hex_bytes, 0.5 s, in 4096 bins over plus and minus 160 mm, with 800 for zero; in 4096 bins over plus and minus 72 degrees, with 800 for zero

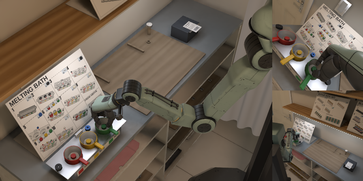R -140 1334 1080, 0 100 0, -93 0 38, 12, tips 20 35 149, 21 77 151, 8 54 76, -13 52 67. Base. Camera 1422, 0 72 69, 100 0 0

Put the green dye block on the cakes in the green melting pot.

80180472E800800800E5F7FF80C8008058017F38017E684B8007E584C800800800
